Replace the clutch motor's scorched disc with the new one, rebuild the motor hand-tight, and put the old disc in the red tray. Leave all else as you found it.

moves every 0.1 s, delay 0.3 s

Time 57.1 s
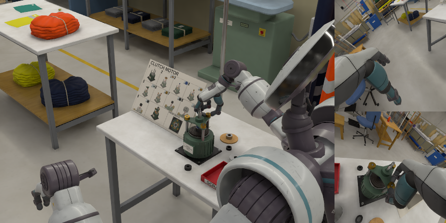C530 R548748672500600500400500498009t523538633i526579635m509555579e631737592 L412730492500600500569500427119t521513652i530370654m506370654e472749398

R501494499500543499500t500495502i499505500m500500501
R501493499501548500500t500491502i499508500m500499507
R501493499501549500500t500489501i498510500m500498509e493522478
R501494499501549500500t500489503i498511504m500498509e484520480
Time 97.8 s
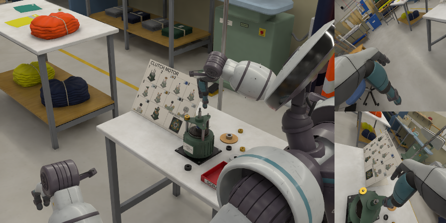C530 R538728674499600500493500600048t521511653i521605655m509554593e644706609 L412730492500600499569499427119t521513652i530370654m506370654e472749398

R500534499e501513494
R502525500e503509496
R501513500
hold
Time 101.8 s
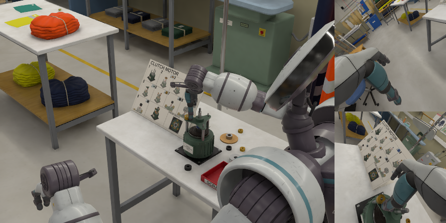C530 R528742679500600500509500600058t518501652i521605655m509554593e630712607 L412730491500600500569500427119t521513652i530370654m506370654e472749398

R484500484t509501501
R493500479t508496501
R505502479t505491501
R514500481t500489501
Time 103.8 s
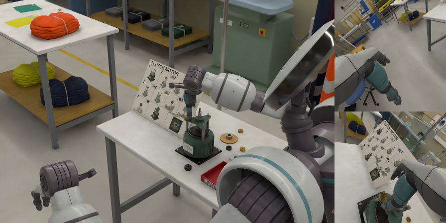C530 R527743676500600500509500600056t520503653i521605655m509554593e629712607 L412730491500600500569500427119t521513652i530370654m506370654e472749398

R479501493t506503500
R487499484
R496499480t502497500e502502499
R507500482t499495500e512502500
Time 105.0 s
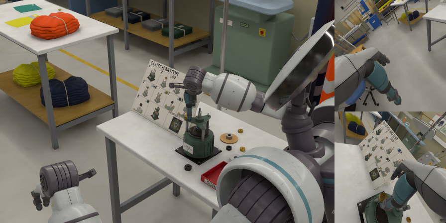C530 R527742676500600500510500600057t521502653i521605655m509554593e630712607 L412730491500600500569500427119t521513652i530370654m506370654e472749398

R480500493t506504501
R486500484t507500501e492501499
R494501480t506495500e501502499
R505501480t504490500e511504499
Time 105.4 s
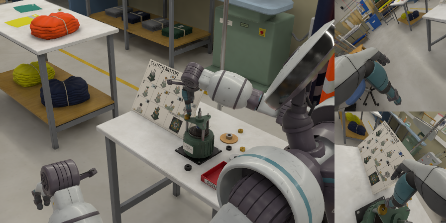C530 R523742683500600500509500600045t515514653i521605655m509554593e624711608 L412730492500600500569499427119t521513652i530370654m506370654e472749398

R515501484t500488500
R521500495t496489500
R522500506t493492500
R516500515t492498500
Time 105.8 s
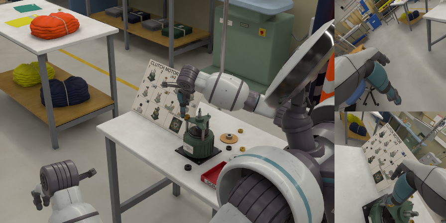C530 R520742676500600500509500600041t526518653i521605655m509554593e623712607 L411730492500600500569499427119t521513652i530370654m506370654e472749397

R507501520t492505500
R495501520t496509500
R486500516t501510500
R479500505t503507500
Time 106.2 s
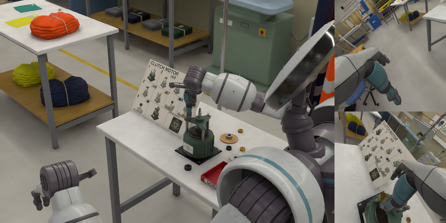C530 R527742676500600500510500600059t522500653i521605655m509554593e629712607 L412730491500600500569500427119t521513652i530370654m506370654e472749398

R479500493t506503501
R486500484t505499501e492501499
R495501480e502502499
R507501481t500494500
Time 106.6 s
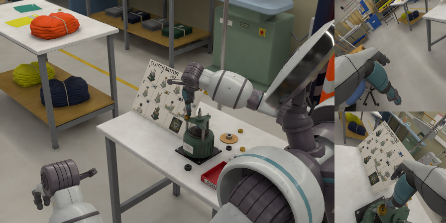C530 R523742683500600500509500600046t517513652i521605655m509554593e624711608 L412730492500600500569499427119t521513652i530370654m506370654e472749398

R514501483t499494500
R513500478t496495500
R507500472t496499500
R502500479t498501500
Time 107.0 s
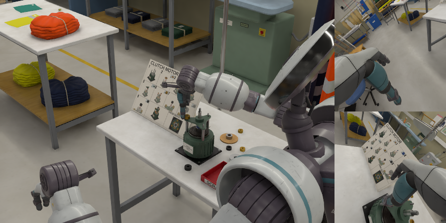C530 R520742676500600500509500600046t525513654i521605655m509554593e623712607 L411730491500600500569499427119t521513652i530370654m506370654e472749397

hold
R499500499t500502500
hold
hold
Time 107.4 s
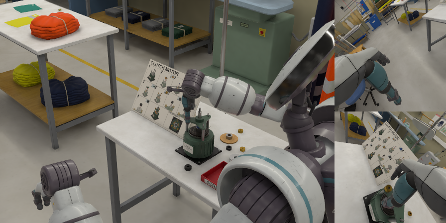C530 R524742666500600501510499600050t521509653i521605655m509554593e629715606 L412730492500600500569500427119t521513652i530370654m506370654e472749398

hold
R500499500500512500500t500502499i500497496
R499500499500524500500t500504495i500495494e474502499
R498500499500531500500t501505493i501495492
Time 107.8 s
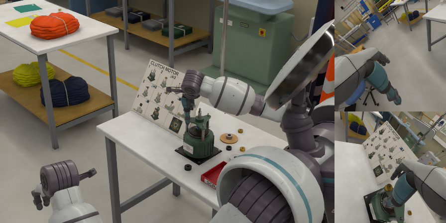C530 R524742666500600500509500600049t521510653i521605655m509554593e629715606 L412730492500600500569500427119t521513652i530370654m506370654e472749398

R498500499500532499500t501504493i501496492e464499498
R498501498500528499500i501496492e475480507
R499502499501523499500t501504492i502496492e489455518
R503502501500521499500t501505490i501496492e494443521
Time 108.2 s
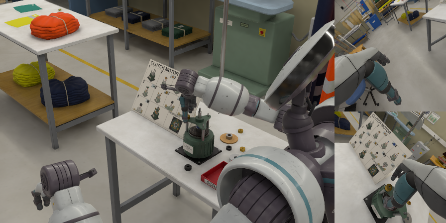C530 R523742666499600500536501593041t522515649i522600649m509554593e620716605 L412730491500600500569499427119t521513652i530370654m506370654e472749398

R503502501500524499500t501505491i501496495e488442517
R502504500499527500500t501505494i501496498e481447512
R500503500500520500500i501496499e484462507
R500503501t500503498i500496499
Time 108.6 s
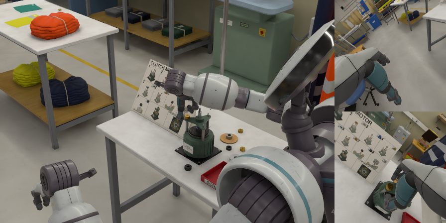C530 R523743665500600500567500574033t523521640i524594638m509554593e613701611 L412730492500600500569500427119t521513652i530370654m506370654e472749398

R501505500t500502499i501495500e498491502
R501504500499500500500t500502499i501495500e499492501
R501503500t500504500i500495500e499493501
R500505500t500505500i500495500e499495501
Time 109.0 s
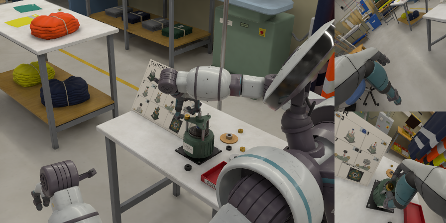C530 R523745665500600501584500554025t524525634i525589635m509554593e608686614 L411730491500600500569499427119t521513652i530370654m506370654e472749398

R500504500i500495500e500497501
Rt500504500i501495500
Rt500503500i501495500
Rt500503500i501495500
